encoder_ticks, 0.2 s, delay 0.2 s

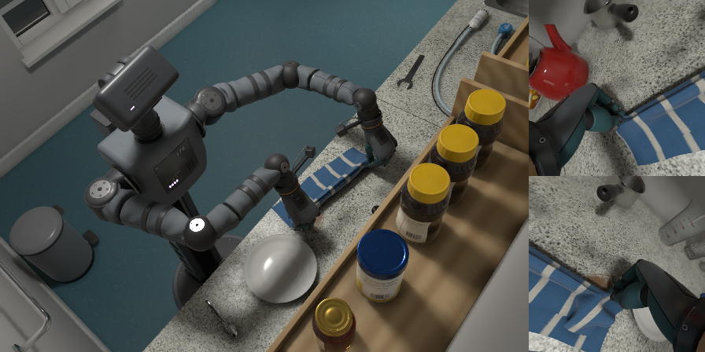R joints 90 -11 -92 79 -115 91 -80, 412 152 968, -19 4 -98, 97 -16 -20, 0, tips 13 39 125, 21 50 126, 3 49 126, -13 47 122, -27 49 109. L joints 56 72 -46 81 80 -76 -6, 457 419 969, -24 4 -97, -96 16 25, 0, tips 15 -41 125, 22 -52 126, 4 -50 125, -13 -47 122, -28 -49 109. Torso joints 753. Camera 866 -317 2136, -45 36 -82, 76 64 -14
3071,1919,996,2945,737,3089,1139,0,13,39,125,21,50,126,3,49,126,-13,47,122,-27,49,109,2680,2866,1530,2967,2961,1178,1983,0,15,-41,125,22,-52,126,4,-50,125,-13,-47,122,-28,-49,109,753

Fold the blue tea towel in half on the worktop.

3170,1893,1033,3041,850,3159,1240,0,21,79,103,19,28,115,5,37,119,-13,47,122,-27,49,109,2655,3029,1567,3098,3071,1158,1996,0,20,-80,103,19,-28,114,5,-39,120,-13,-47,122,-27,-49,109,754
